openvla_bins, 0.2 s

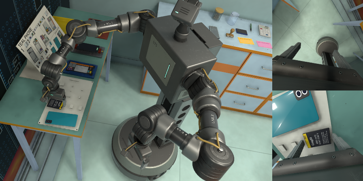R -467 70 1388, -15 61 77, -97 -22 -1, 94. L 1 278 1037, -15 62 77, -46 -74 50, 110. Base. Camera 2011, 15 -62 -77

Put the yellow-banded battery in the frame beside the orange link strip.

128 128 128 126 128 128 184 128 128 128 128 128 128 255 128 128 128
